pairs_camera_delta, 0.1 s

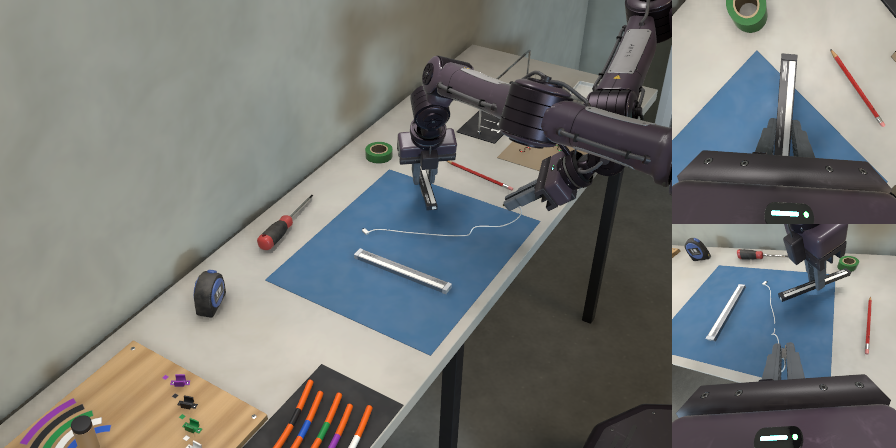R 335 -43 1591, -70 39 60, 31 -59 75, 7. L 181 -97 1730, 3 58 81, 100 -9 3, 21. Camera 1038, -4 -79 -61

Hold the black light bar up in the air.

R: position x=+0 y=+0 z=+0 grip=-7 | L: position x=+3 y=+3 z=-29 rotation rx=-2.9 ry=-12.2 rz=-10.2 grip=-21
